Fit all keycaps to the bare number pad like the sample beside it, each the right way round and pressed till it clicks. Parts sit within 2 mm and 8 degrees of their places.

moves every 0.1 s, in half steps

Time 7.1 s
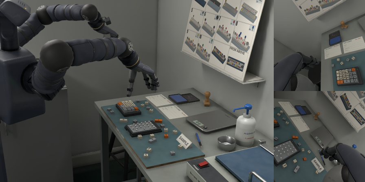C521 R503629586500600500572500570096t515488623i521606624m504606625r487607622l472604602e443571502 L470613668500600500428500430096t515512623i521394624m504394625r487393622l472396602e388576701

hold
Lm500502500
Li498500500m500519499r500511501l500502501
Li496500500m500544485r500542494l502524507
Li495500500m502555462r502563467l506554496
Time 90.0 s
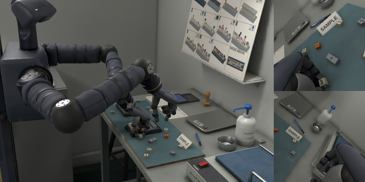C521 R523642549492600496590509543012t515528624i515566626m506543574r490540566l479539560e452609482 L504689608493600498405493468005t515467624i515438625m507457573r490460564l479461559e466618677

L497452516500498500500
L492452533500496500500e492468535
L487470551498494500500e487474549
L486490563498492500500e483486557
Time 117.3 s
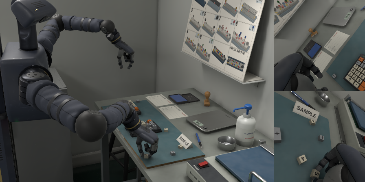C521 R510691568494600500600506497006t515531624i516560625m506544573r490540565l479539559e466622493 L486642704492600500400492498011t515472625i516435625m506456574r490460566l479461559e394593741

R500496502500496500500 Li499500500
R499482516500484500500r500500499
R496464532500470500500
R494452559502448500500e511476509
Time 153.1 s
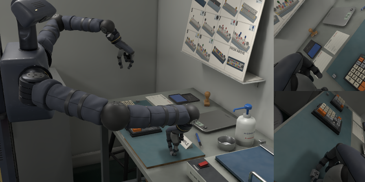C521 R537690574503600494465506594007t515532625i515563626m506544574r490541566l478539559e483624515 L486642704492600500400492498011t515472625i515435626m506456574r490460566l479461559e394593741

Rt500506500i500494500
R500500500t500502499i500498499
Rm500499499r500500499
Rl501500499
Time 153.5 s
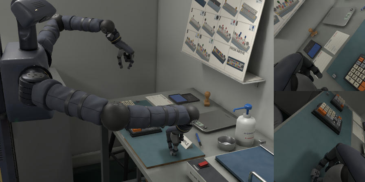C521 R537691574503600494465506594005t514533625i515561626m506544574r490541566l478539559e483624515 L486642704492600500400492498011t515472625i515435626m506456574r490460566l479461559e394593741

hold
hold
R489480523
R479462551
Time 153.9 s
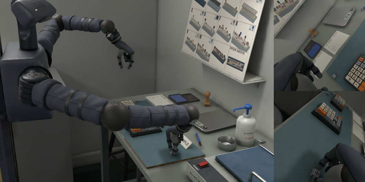C521 R537689576502600494465506594005t514533625i515561625m506543573r490541565l479539558e483624515 L486642704492600500400492498011t515472625i515435626m506456574r490460566l479461559e394593741

R463452586e513472519
R451454613500498502500e520472537
R446468628e523480549
R446488630500500502500e524492559
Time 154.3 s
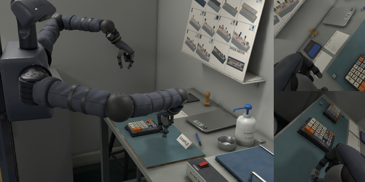C521 R527681598502600494464506593005t514533625i515561625m506543573r490541565l479539558e487619522 L486642704492600500400492498011t515472625i515435626m506456574r490460566l479461559e394593741

R446498628e522496565
R448500623e520498571
R453500609502500502500e516498567
R463502588
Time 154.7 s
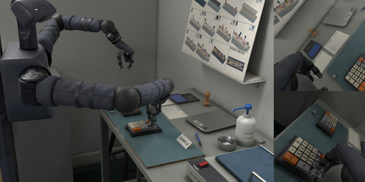C521 R516680624501600494464506593005t514533625i515561625m506543573r490541565l479539558e491618537 L486642704492600500400492498011t515472625i515435626m506456574r490460566l479461559e394593741

R477508556
R490514527
R496512506
hold
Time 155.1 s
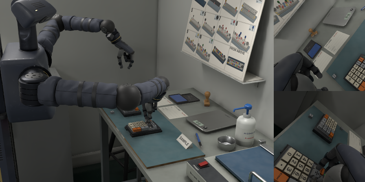C521 R513682632500600494465505593005t514533625i515561625m506543573r490541565l479539558e492619543 L486642704492600500400492498011t515472625i515435626m506456574r490460566l479461559e394593741

hold
R500500500
hold
R500502500
R500506500502500500500t501502500i500499500m500500499
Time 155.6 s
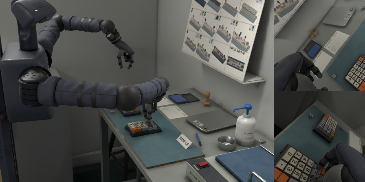C521 R513683632500600495465505593005t514533625i515561625m506543573r490541565l479539558e492619542 L486642704492600500400492498011t515472625i515435626m506456574r490460566l479461559e394593741

Rt500501500i500499500
R500502500t500499500i500501500m500500501
R500500500t500498500i500502500m500500501
Rt500496500i500504500
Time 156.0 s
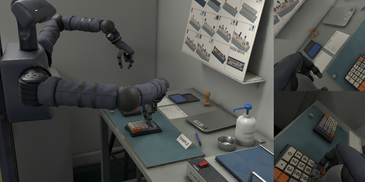C521 R513684632500600495465504593007t515531625i516562625m506544574r490541565l479539558e492620542 L486642704492600500400492498011t515472625i515435626m506456574r490460566l479461559e394593741

Rt500495500i500505500
Rr500500501l500500501
hold
hold
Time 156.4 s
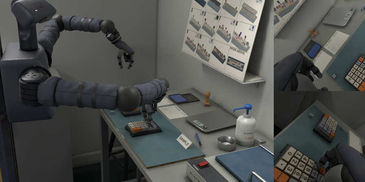C521 R513684632501600495465504593013t514527625i516567625m506544574r490541566l479539559e492620542 L486642704492600500400492498011t515472625i515435626m506456574r490460566l479461559e394593741

R498490502508500502500
R496484506514500505500
R495486512522500507500
R493494518525500509500
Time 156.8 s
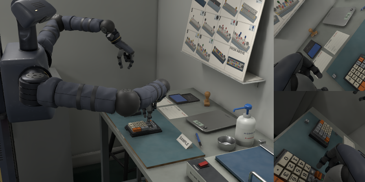C521 R512681634498600505464494593014t514527625i516567625m506544574r490541566l479539559e491623540 L486642704492600500400492498011t515472625i515435626m506456574r490460566l479461559e394593741

R495502516518500505500i499500500
R498508508508500502500
R498514502
R500518498e500504504
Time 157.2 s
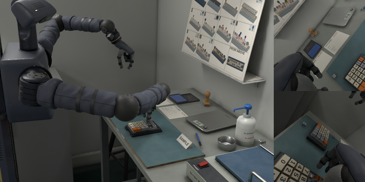C521 R511682636495599514465486592013t514527625i515567625m506544574r490541566l479539559e491627539 L486642704492600500400492498011t515472625i515435626m506456574r490460566l479461559e394593741

R502526496e498508502
R502536494t501498500e498516502
R500536496e498520502
Rt500495501e498516500
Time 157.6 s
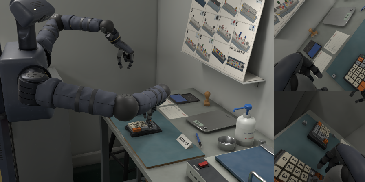C521 R512683635496599514465486593009t516532623i515567625m506544574r490541566l479539559e491627539 L485641704492600501400492498011t515472625i515435626m506456574r490460566l479461559e394593741

R498532500t500493502
Rt499491502
R496528500t499491503 L506504502
R496512500t499490503 L512522503500496502500
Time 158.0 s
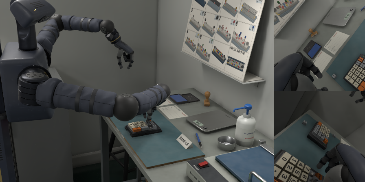C521 R512683636496599513465486593010t515531623i515567625m506544574r490541566l479539559e491627539 L486642704492600500400492498011t515472625i515435626m506456574r490460566l479461559e394593741

R498494496500502502500t499494503i500498500 L521548509500492500500e516520503
R503484476500512502500t500496501 L531580512500486500500
R507472449498524500500t501500500i500497500m500500499r500500499l500500499 L539604514500482498500
R509458417496540498500t501503499i500499500m500500501r499500500l500499500e478448407 L541614512500480498500e552532497
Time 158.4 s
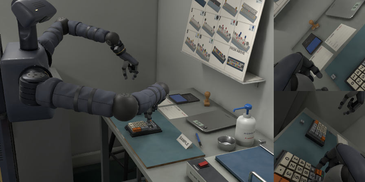C521 R512680631497599512473487595013t515526625i515565625m506543574r490541566l479539559e490624532 L492657707492600500401492489011t515472625i515435626m506456574r490460566l479461559e400597741

R513448391492552498500m500500501e465432388 L541616514500480498500
R515442379492558500500t500501500i500501500r500500501l500500501e449424385 L539612514500480498500
R515442379492560502500e439434394 L535600514502482498500
R515442379490562503500 L527574508502488498500
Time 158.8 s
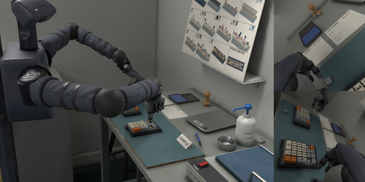C521 R516669606501600507514493599011t515528624i515565626m506543574r490541566l479539560e479609508 L500681709492600499404492475011t515472625i515435626m506456574r490460566l479461559e412604739

R515440379490562503500 L516544505500492498500
R514442377490560505500 L508520503500496498500
R516442377490560507500
R518442377490562507500e432486444
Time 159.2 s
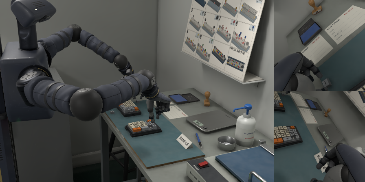C521 R519654576500600500561500580011t515528624i515566626m506543574r490541566l479539560e464604491 L502687710493600498404493472011t515472625i515435626m506456574r490460566l479461559e415606738

R519442379490560507500e439488456
R517444385493558508500 L498500500
R516450397495552508500
R513464423494538506500
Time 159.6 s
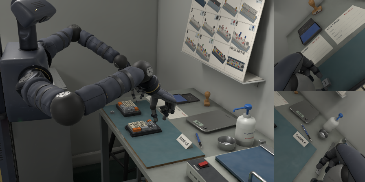C521 R522643553494600498587506549011t515528624i515566626m506543574r490541566l479539560e452603483 L502687710493600498404493472011t515472625i515435626m506456574r490460566l479461559e415606739

R509478451496524504500
R505490478
hold
R500500500498500500500
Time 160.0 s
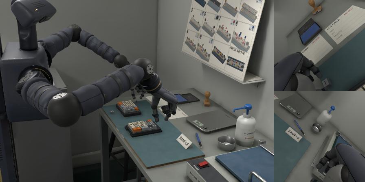C521 R523641549493600497590508543011t515528624i515566626m506543574r490541566l479539560e450604481 L502687710493600498404493471011t515472625i515435626m506456574r490460566l479461559e415606739

hold
hold
L502514500500496500500
L504526500500494500500t500494500i500505500
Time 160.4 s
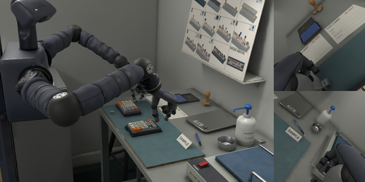C521 R523642549493600496590508543011t515528624i515566626m506543574r490541566l479539560e450604482 L502689710493600498405493470011t515471625i515435626m506456574r490460566l479461559e416607738

L502522500
L500510500t500494500i500506500
Lt500498500
Lt500498499i500502499m500500499
